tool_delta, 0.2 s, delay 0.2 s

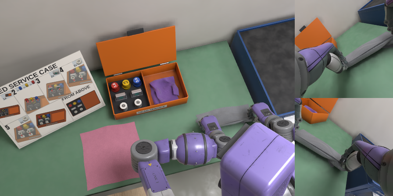R 422 1253 474, -4 99 15, -24 -16 96, 0, tips 16 41 122, 23 54 124, 6 52 123, -10 43 56. L 230 1254 425, -4 99 16, 24 17 -96, 0, tips 15 -41 123, 22 -55 125, 4 -56 125, -13 -50 122. Base. Camera 1300, -2 91 41, 100 3 0

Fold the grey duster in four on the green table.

R499512466508500500501t500511496i499494497m500496498r500500500 L500488466491499500500t502487495i499510496m501505498r500500500 B500500500
